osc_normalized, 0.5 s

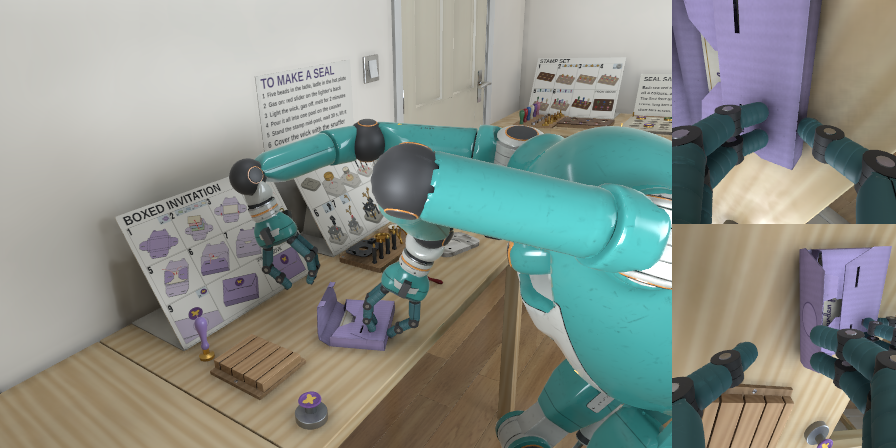R 569 -152 107, -33 11 -94, -90 26 35, 40, tips 0 -29 146, 12 28 146, -12 28 147. L 407 -65 30, 40 -11 -91, -88 25 -41, 22, tips 0 19 145, 12 -20 146, -12 -20 146. Base. Camera 503 808 607, -2 -93 -37, -100 5 -7

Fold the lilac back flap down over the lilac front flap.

[0.046, -0.015, -0.280, 0.011, 0.065, 0.003, 0.37, 0.000, 0.000, 0.000, 0.000, 0.000, 0.000, 0.000, 0.000, 0.000, 0.000, 0.000, 0.000, 0.000, 0.000, 0.000, 0.89, 0.000, 0.000, 0.000, 0.000, 0.000, 0.000, 0.000, 0.000, 0.000, 0.000, 0.000, 0.000]
